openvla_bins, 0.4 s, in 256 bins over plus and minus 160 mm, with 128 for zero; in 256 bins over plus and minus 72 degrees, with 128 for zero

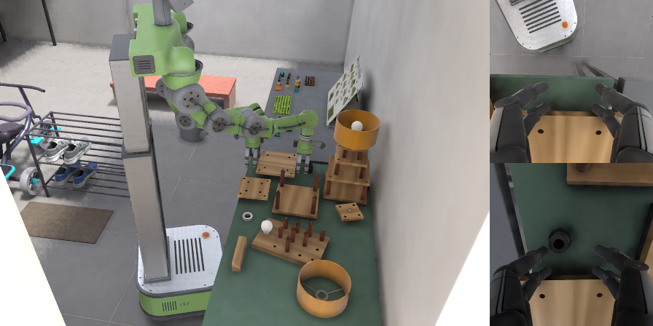R 271 13 1995, -2 81 59, -17 58 -80, 70, tips 18 -43 147, 18 43 146, -18 43 147, -18 -42 147. L 37 -17 2030, -1 81 59, 18 -58 80, 69, tips 18 43 147, 18 -43 147, -18 -43 147, -18 43 147. Base. Camera 1228, 1 -81 -59

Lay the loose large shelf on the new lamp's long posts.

122 127 129 128 128 128 141 128 128 128 128 128 128 128 128 128 128 128 128 134 129 127 128 128 128 141 128 128 128 128 128 128 128 128 128 128 128 128 128 128 128
